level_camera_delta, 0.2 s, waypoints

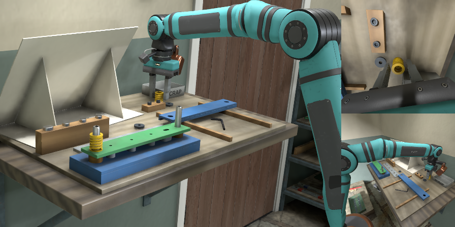R -6 453 1687, 0 100 0, -89 0 46, 41. Base. Camera 493, 2 29 96, 100 -7 0

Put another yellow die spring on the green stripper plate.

R500500500500499500459 B499501500
